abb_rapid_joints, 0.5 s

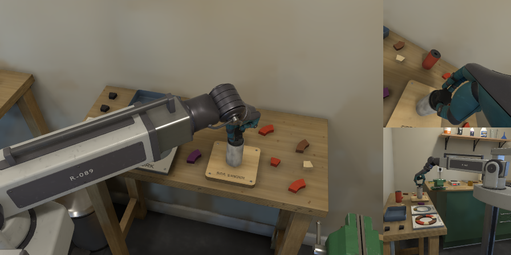R joints 65 92 60 22 -62 -39, 379 -533 149, -1 0 -100, 85 -52 -1, 31, tips 16 24 122, 24 71 123, 6 70 123, -8 29 70, -16 30 60. Torso joints 715. Base. Camera -318 -426 883, 70 2 -71, 0 -100 -2
MoveAbsJ [64.8,91.6,60.0,21.7,-61.7,-38.8], vmax, fine, tool0;
g_MoveTo 31.2;
Set_thumb [15.6,24.4,121.9];
Set_index [23.6,71.2,123.1];
Set_middle [6.2,70.1,122.6];
Set_ring [-8.0,28.8,69.7];
Set_little [-16.3,30.2,60.0];
Set_torso [715.0];
Set_base [0.0,0.0,0.0];

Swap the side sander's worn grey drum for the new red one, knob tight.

MoveAbsJ [66.5,91.5,73.3,27.8,-66.0,-49.9], vmax, fine, tool0;
g_MoveTo 35.5;
Set_thumb [16.0,22.6,121.4];
Set_index [23.8,74.8,122.9];
Set_middle [6.3,72.9,122.6];
Set_ring [-8.0,29.8,71.8];
Set_little [-16.2,31.0,62.1];
Set_base [-0.1,-0.1,0.0];
